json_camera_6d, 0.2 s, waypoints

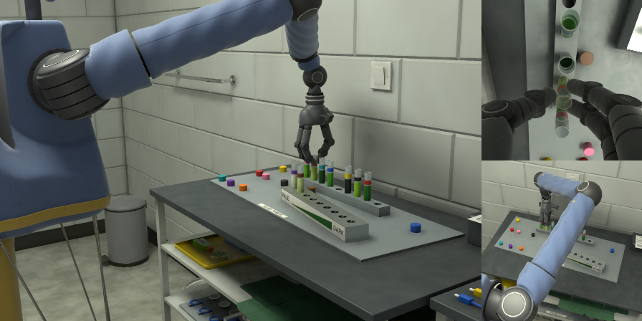R 243 -9 1868, 3 98 22, -89 13 -44, 12, tips 0 -19 176, 15 15 178, -15 16 178. Camera 523, -3 -97 -22
{"arm": {"position": [0.243, -0.009, 1.868], "rotation": [0.455, 0.182, -0.872, -0.890, 0.126, -0.438], "gripper": 0.012, "thumb": [0.000, -0.019, 0.176], "index": [0.015, 0.015, 0.178], "middle": [-0.015, 0.016, 0.178]}}

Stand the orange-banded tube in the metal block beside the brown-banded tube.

{"arm": {"position": [0.243, -0.010, 1.869], "rotation": [0.455, 0.183, -0.872, -0.890, 0.126, -0.438], "gripper": 0.004, "thumb": [0.000, -0.015, 0.177], "index": [0.015, 0.010, 0.178], "middle": [-0.015, 0.011, 0.178]}}
